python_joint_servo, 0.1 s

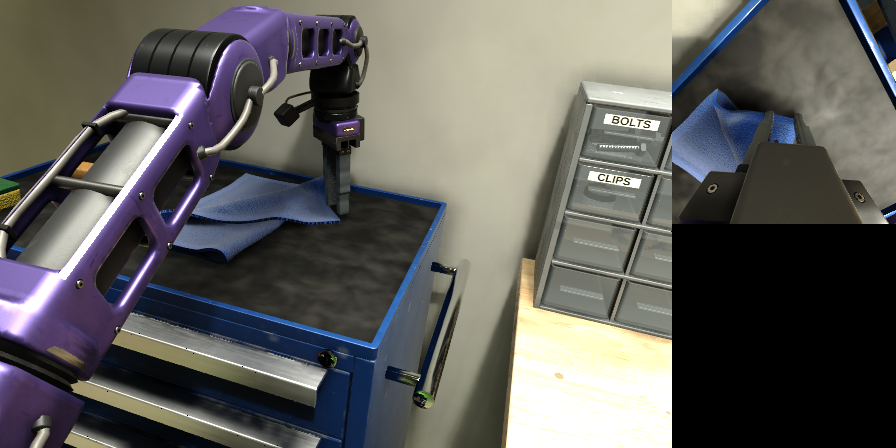R joints -2 53 -3 40 -2 83 45, 700 -3 985, 7 -8 -99, -70 -72 1, 29. Torso joints 45. Camera -83 -247 1304, 88 27 -40, 33 -94 8
arm.servo_j([-0.043, 0.934, -0.053, 0.692, -0.038, 1.445, 0.785])
arm.gripper.move(0.029)
torso.move(0.045)

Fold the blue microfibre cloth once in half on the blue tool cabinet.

arm.servo_j([-0.033, 0.921, -0.050, 0.696, -0.011, 1.486, 0.834])
